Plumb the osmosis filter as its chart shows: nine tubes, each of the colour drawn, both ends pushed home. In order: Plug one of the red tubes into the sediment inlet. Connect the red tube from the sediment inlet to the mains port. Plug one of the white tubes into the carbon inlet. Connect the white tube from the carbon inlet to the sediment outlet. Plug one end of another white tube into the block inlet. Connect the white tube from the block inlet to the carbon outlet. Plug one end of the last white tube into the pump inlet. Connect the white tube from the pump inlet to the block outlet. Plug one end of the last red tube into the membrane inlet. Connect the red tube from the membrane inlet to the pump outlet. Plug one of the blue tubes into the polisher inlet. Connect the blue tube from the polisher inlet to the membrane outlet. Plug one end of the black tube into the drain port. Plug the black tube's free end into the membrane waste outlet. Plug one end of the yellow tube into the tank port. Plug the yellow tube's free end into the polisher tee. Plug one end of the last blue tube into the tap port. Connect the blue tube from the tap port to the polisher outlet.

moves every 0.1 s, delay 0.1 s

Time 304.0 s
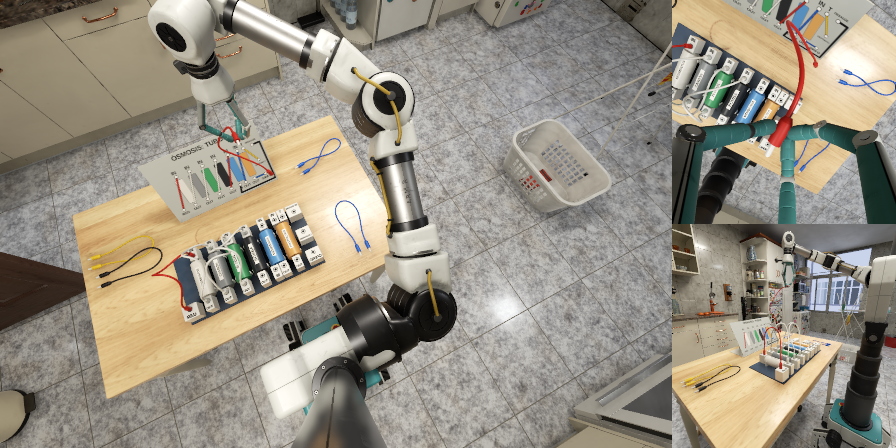C569 R436659368500600500586500551008t500485699i505507697m496507696e519612349

hold
Ri490487494
hold
R500499499500500500500
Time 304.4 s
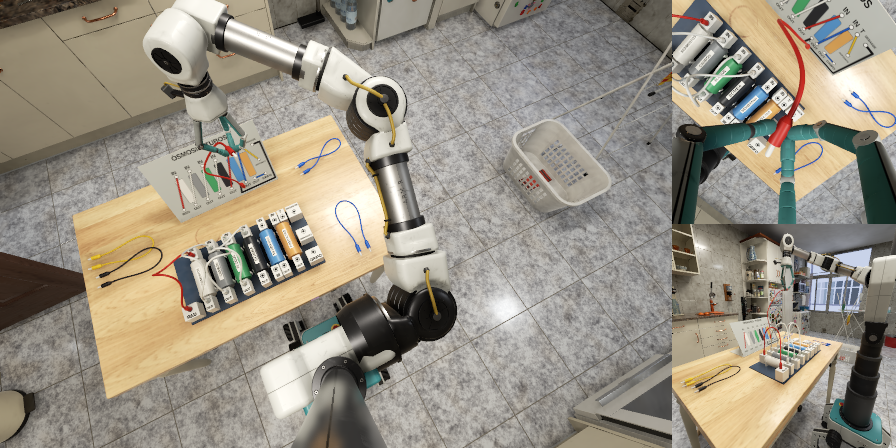C569 R432664364499600500573501569008t500485699i505507697m496507696e517615350

hold
hold
hold
R499501497500499500500
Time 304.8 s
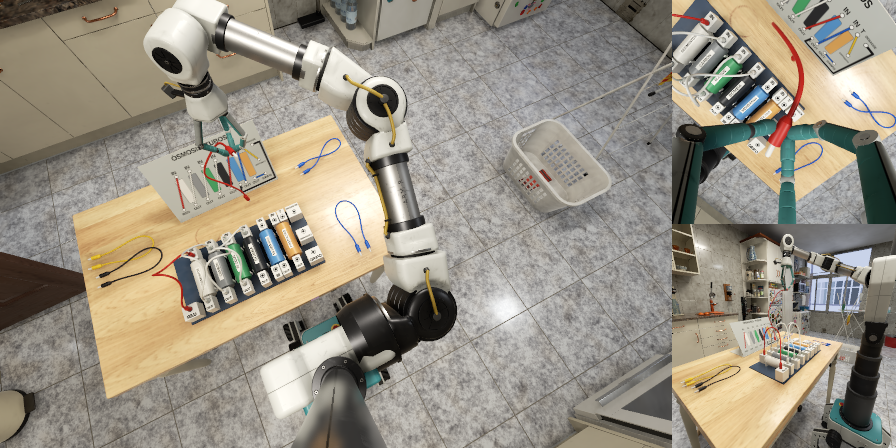C569 R432664364499600500573501569008t500485699i505507697m496507696e517615350

R494513493500492500500
R489528488500484500500
R487541485500480500500
R488549486500480500500
